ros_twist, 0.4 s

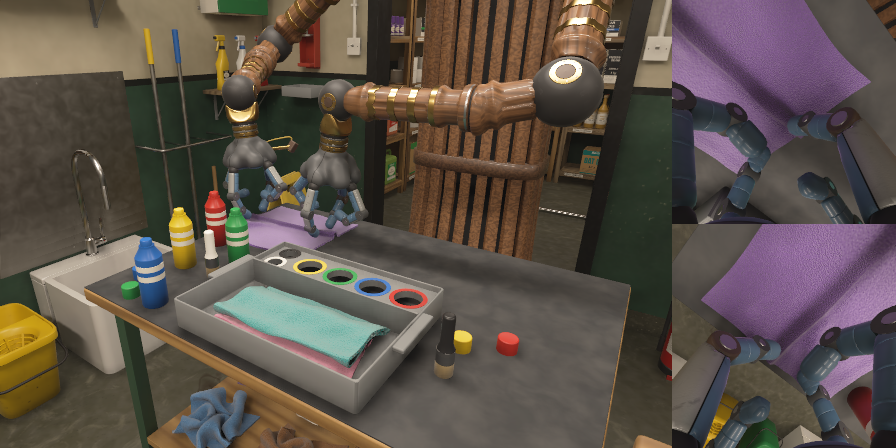R 434 -382 34, 1 12 -99, 100 0 1, 35, tips 0 -19 176, 34 0 132, 0 36 179, -34 0 132. L 433 -172 35, 1 -12 -99, -100 1 -1, 37, tips 0 19 177, 35 0 132, 0 -37 179, -34 0 132. Base. Camera 1231 398 428, -77 -52 -37, -56 83 0

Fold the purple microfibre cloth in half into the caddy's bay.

right_twist: {linear: {x: -0.003, y: 0.000, z: -0.019}, angular: {x: 0.01, y: 0.03, z: 0.00}}
right_gripper: {position: 0.036}
right_thumb: {thumb_x: 0.000, thumb_y: 0.000, thumb_z: 0.000}
right_index: {index_x: 0.000, index_y: 0.000, index_z: 0.000}
right_middle: {middle_x: 0.000, middle_y: 0.000, middle_z: 0.000}
right_ring: {ring_x: 0.000, ring_y: 0.000, ring_z: 0.000}
left_twist: {linear: {x: -0.002, y: 0.002, z: -0.018}, angular: {x: -0.01, y: 0.02, z: 0.00}}
left_gripper: {position: 0.036}
left_thumb: {thumb_x: 0.000, thumb_y: 0.000, thumb_z: 0.000}
left_index: {index_x: 0.000, index_y: 0.000, index_z: 0.000}
left_middle: {middle_x: 0.000, middle_y: 0.000, middle_z: 0.000}
left_ring: {ring_x: 0.000, ring_y: 0.000, ring_z: 0.000}
cmd_vel: {linear: {x: 0.000, y: 0.000}, angular: {z: 0.000}}
